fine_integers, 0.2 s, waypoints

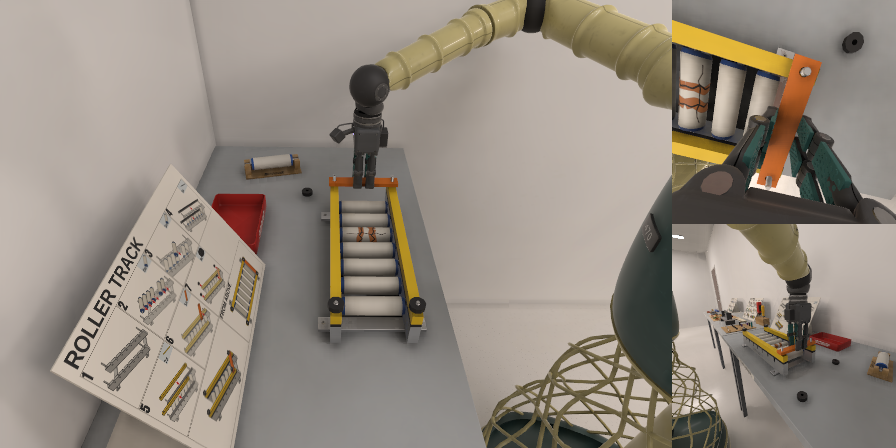R 702 -261 108, 0 0 -100, 36 -93 0, 27. Base. Camera 466 578 665, 26 -73 -63, -93 -36 2
70228,-26070,10759,30844,5783,-5,2712,0,0,0

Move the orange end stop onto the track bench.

70193,-26048,12818,30838,5758,13,137,-6,1,-4
